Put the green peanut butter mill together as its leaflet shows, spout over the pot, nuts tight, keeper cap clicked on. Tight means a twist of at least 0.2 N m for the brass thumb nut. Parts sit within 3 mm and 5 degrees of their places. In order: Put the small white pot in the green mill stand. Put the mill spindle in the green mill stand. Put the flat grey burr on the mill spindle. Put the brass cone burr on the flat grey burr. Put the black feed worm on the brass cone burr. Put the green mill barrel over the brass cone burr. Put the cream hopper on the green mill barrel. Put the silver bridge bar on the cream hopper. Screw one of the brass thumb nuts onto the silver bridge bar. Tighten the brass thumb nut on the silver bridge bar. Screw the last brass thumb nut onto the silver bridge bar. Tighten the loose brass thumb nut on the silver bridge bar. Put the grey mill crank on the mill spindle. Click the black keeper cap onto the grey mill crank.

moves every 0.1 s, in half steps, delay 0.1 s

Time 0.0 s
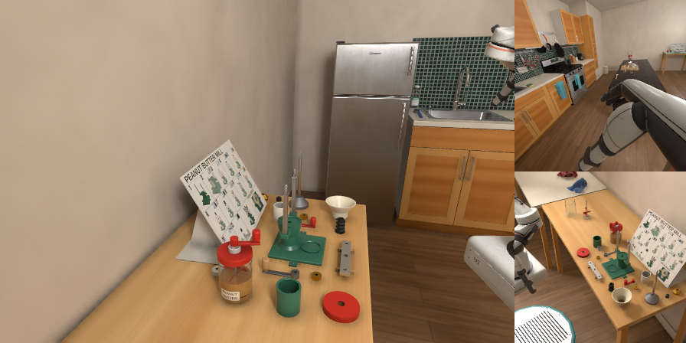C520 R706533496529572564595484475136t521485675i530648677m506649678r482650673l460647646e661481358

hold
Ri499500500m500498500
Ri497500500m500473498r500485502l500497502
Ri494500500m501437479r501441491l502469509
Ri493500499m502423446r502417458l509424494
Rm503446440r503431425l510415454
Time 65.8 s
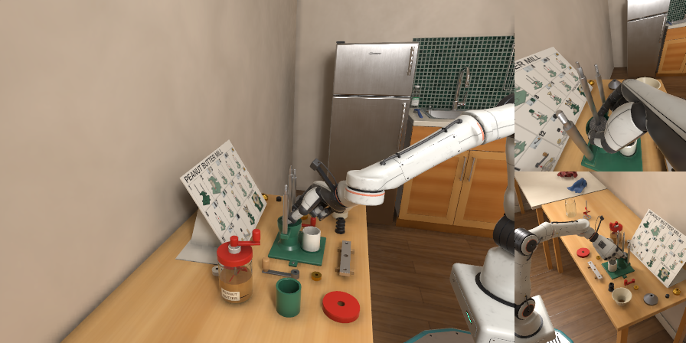C520 R523615465432571520529500596022t523536677i521596678m510564589r486561579l469560572e656537435

hold
Rt500520495i503480495
Rt500508498i501492498
Rt500499500i500501500
Rt500499500i500501500
Rt500499500i500502500
Rt500498500i500502500
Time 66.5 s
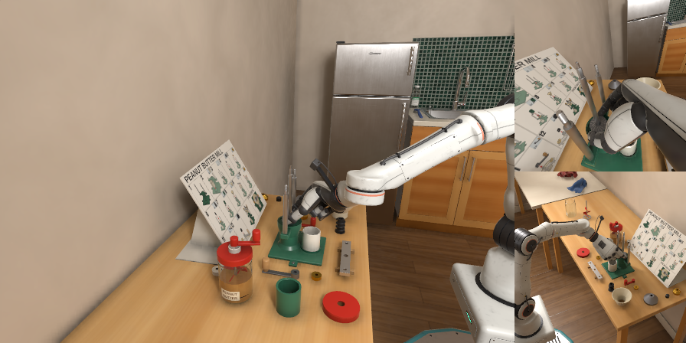C520 R523615465432571520529500596025t523534677i521597678m510564589r486561579l469560572e656537435

Rt500495500i500506500m500499502r500499501l500499501
Rt499495500i500507500m500499508r500499505l501498505
Rt499497500i500508500m500497510r500498505l500498504
Rm499498510r500498509l501498508
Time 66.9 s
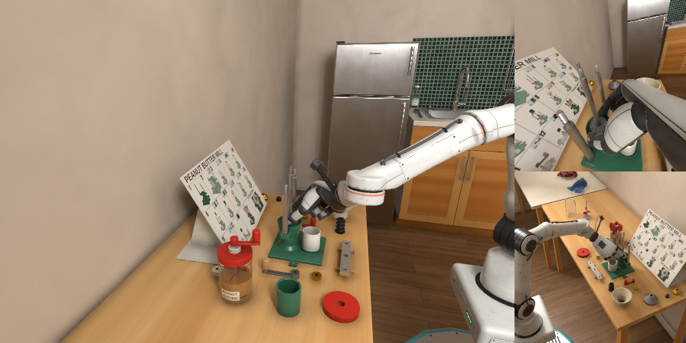C520 R523615465432571520529500596030t523530677i521601678m510563592r486560581l469558574e656537435

R504498502i501500500m499500508l500499505
R517488498i500498500m499501506r500500505l501500504
R533478491t499501500r500500503l501500502
R550468486i500498500m500500502r500500503l501500502
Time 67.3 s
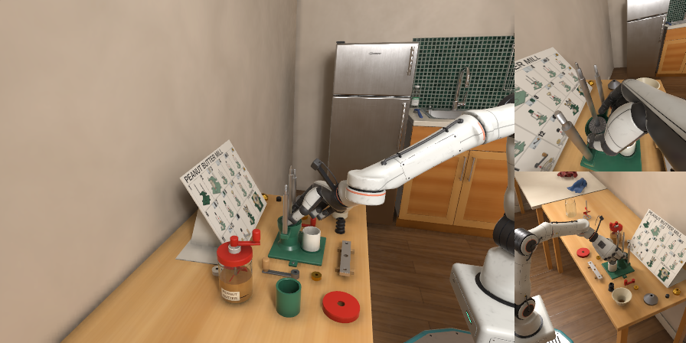C520 R525614465432571520529500596033t522529677i522605678m509562603r486558590l469557581e657536435

R562464484l500500502
R557468485r500499502l500499502
R544478489
R524490497l501499501
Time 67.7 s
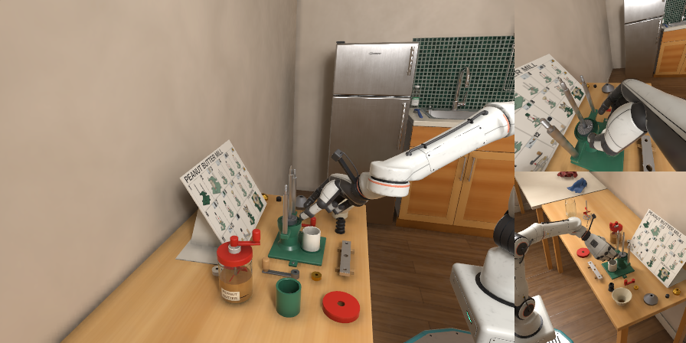C520 R536607461432570520529500596031t521530677i522604678m509561605r486557593l469556583e669533437

R507496499
hold
R501500501
hold
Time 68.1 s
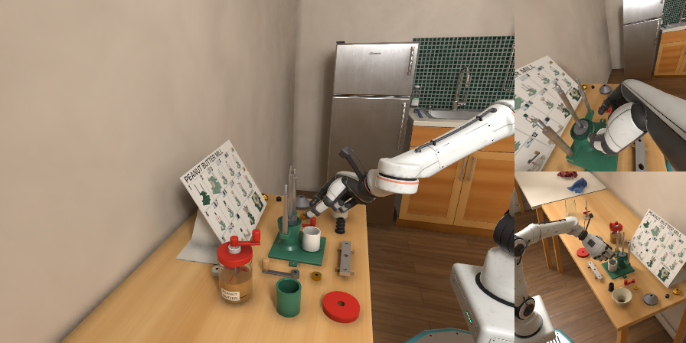C520 R539606460432571520529500596031t521530677i522604678m509561605r486557594l470555584e672533437

Rt500496501i499505501
Rt500483503i499519503
Rt500469502i499532501
Rt501465498i501531498
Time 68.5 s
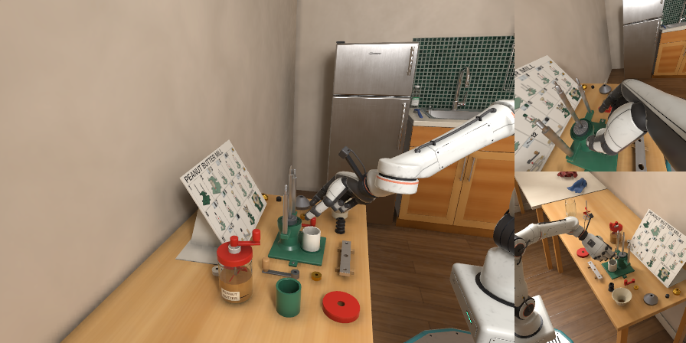C520 R539606460432571520529500596049t521518679i521617681m509561605r486557594l470555584e672533437

Rt500472496i501524496
Ri501513497
hold
hold
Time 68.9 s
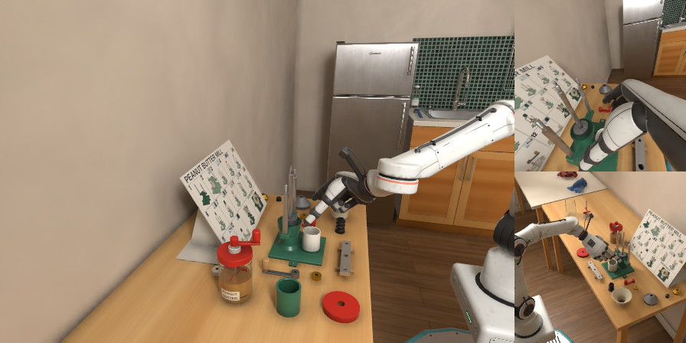C520 R539606460433571520529500596099t521485675i522648676m509562605r486557594l470555584e672533437

hold
R501492501e500494500
R501478501e500480500
R501464501e500466500
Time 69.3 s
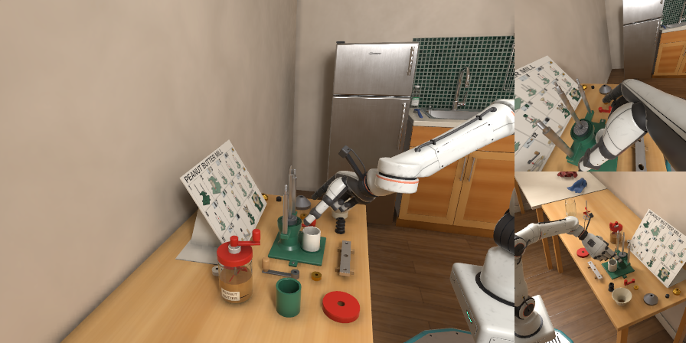C520 R539605460432571520529500596099t521484675i522648676m509562605r486557594l470555584e672532437

R503452500e501458501
R503444500e503456500
R501450501e501458501
R501460501e500460500
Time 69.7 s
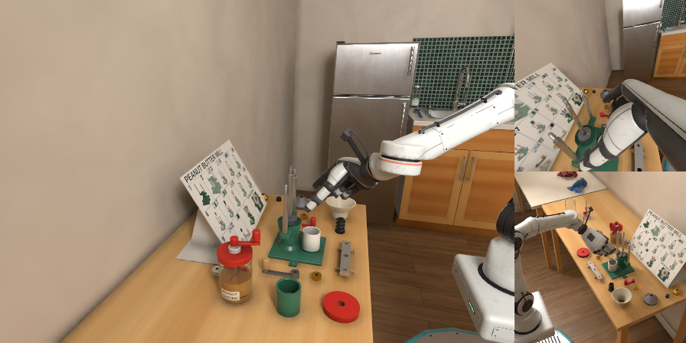C520 R539594460432571520529500596099t521484675i522648676m509562605r486557594l470555584e673524437

R500462500e499460499
R500458500e500460500
R501458501e500460500
R503460503e500460500
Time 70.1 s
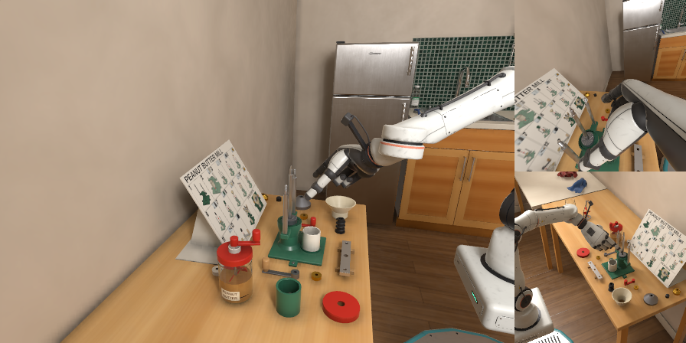C520 R539586460432571520529500596099t521484675i522648676m509562605r486557594l470555584e672515437

R501460501e500460500
R501460501e500460500
R501470501e497462500
R501482501e496472498
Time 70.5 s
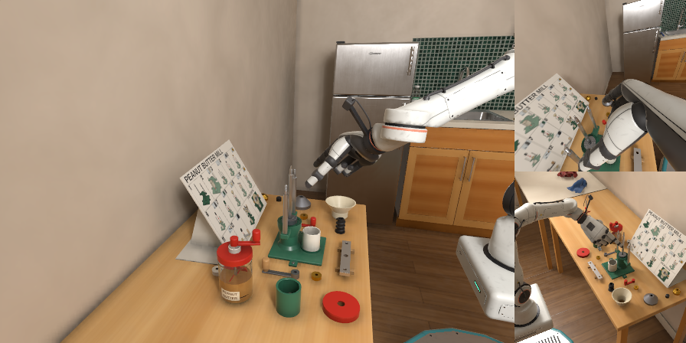C520 R539577460432571520529500596099t521484675i522648676m509562605r486557594l470555584e672506437

hold
hold
hold
hold
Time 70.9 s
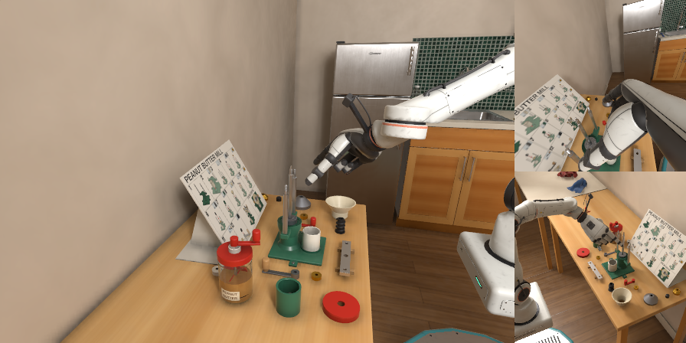C520 R539576460433571520529500596099t521484675i522648676m509562605r486557594l470555584e672503437

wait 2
R502508520499494496500t500512502i500495502
R501516540498490491500t500517502i500489502
R502522555496486487500t500516501i500490501
R502524561496484484500t500511500i500489500
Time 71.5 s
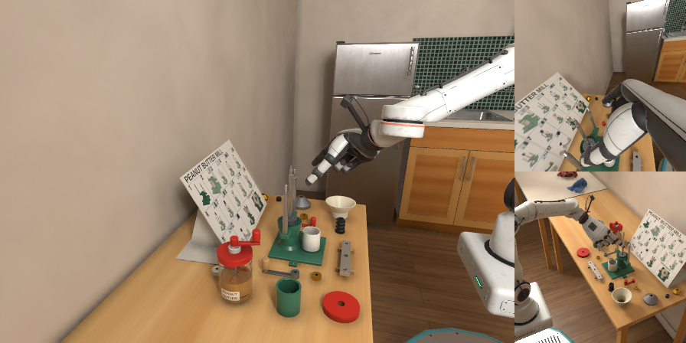C520 R539578464434573517525500597085t521495677i522642678m509562605r486557594l470555584e673503438

R502526564498484486500t500511500i500489500
R502526564499484487500t500514500i500488500
R502526564499482487500t500512500i500488500
R500526562499482487500t500509499i499489500
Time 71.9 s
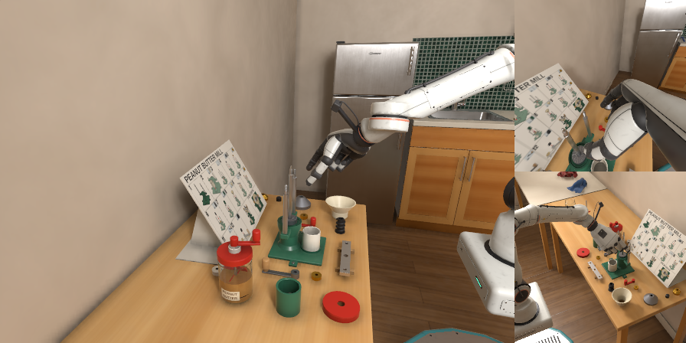C520 R539585477441581508513500599061t521511677i522627678m509562605r486557594l470555584e674503440

R499526561499484487500t500508494i499488496
R496526561501484486500t500509487i500488490
R493528561502484487500t501508486i502488482
R489528559502484487500t500503491i502491483
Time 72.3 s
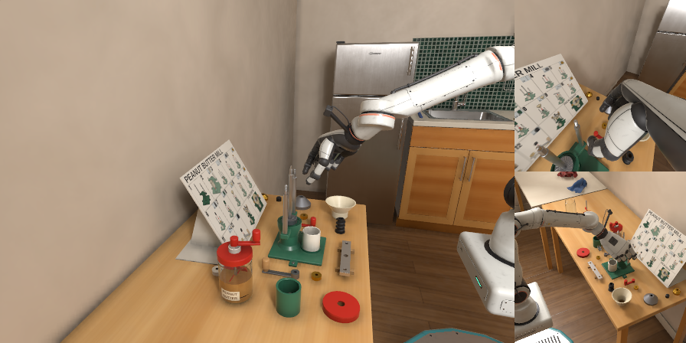C520 R539592490450586499499501600039t522525671i521610673m509562605r486557594l470555584e672503442

R486528559502484487500t502505490i501497491
R483526559502486487500t501505494i500497496
R481528559503486486500t501504495i500499499
R478528556505486487500t501501498
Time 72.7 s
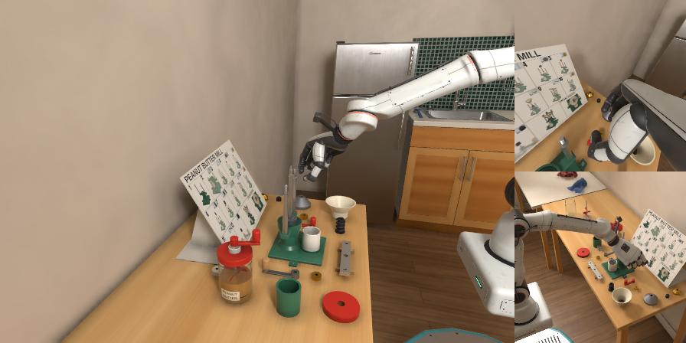C520 R536598502459591494487501599028t524532657i523601657m509562605r486557594l470555584e664505446

R474528554503486489500
R472526553503488489500t500500499
R471524554505488487500t499500500
R470524553506486489500
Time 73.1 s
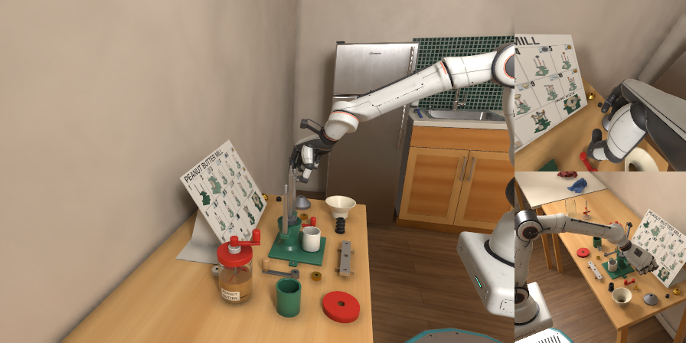C520 R531605514470595491476501597026t524533655i523600657m509562605r486557594l470555584e653509452

R468524551506488489500
R467524552506488489500
R465524551505486490500
R465526548506486492500
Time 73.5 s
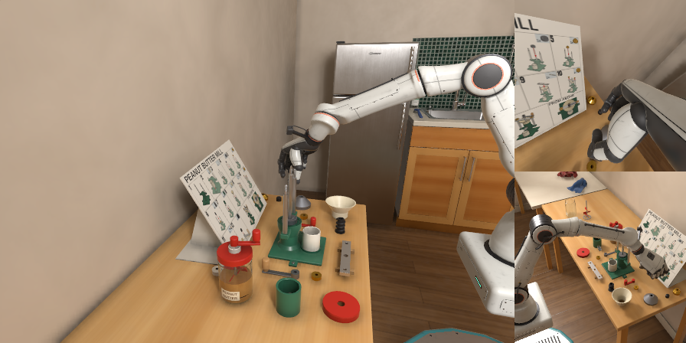C520 R524611525481598492467501594026t523533655i523600657m509562605r486557594l470555584e641516460

R465526548506488492500
R467526547506488492500
R468528548507486493500
R468530548506484495500
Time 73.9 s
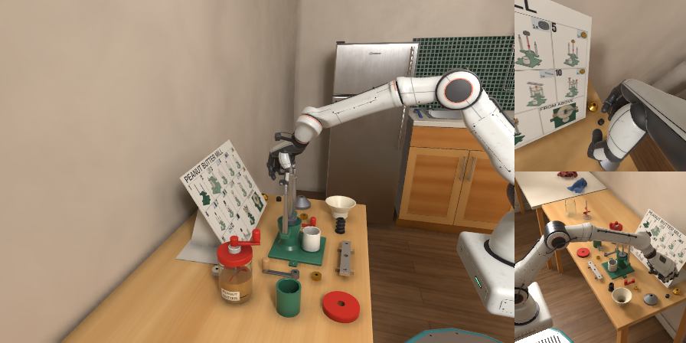C520 R517617536490599493457502590026t523533655i523600657m509562605r486557594l470555584e631525467

R467530547506486495500
R467530547507486496500
R468532545507484496500
R471530546504486496500
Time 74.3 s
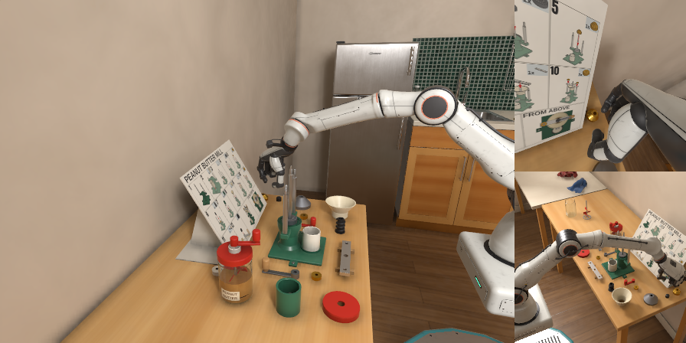C520 R510624546496600496447501585026t523533655i523600657m509562605r486557594l470555584e622536474

R474526537504488499500
R480520529504490499500
R491510517
hold
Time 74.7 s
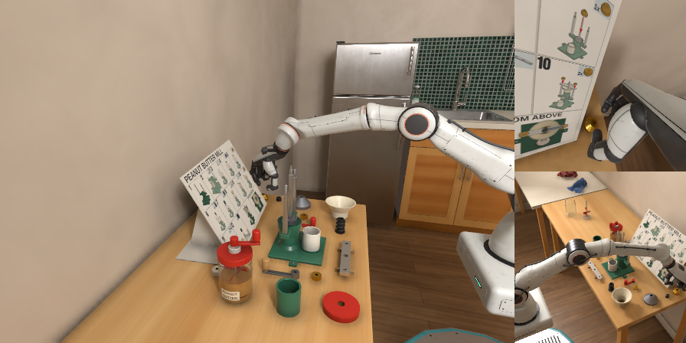C520 R504631555501600499439501579026t523533655i523600657m509562605r486557594l470555584e616549480

R500496500
hold
hold
hold
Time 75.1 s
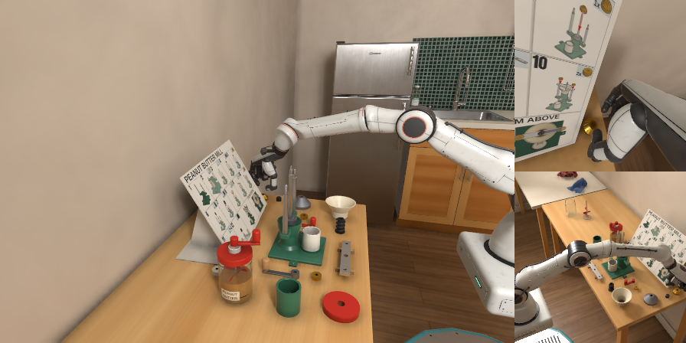C520 R504631556500600499439501579026t523533655i523600657m509562605r486557594l470555584e616550481

hold
R501510499501498499500
R501524499
R503538497
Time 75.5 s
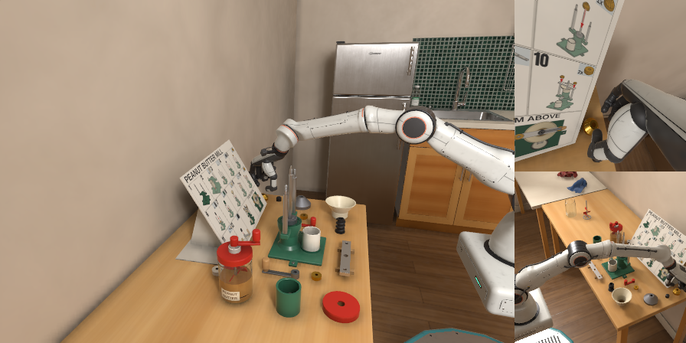C520 R504633556501600500438500578026t523533655i523600657m509562605r486557594l470555584e616550481

R503540497501500501500
R501534499
R501522499
R501510499
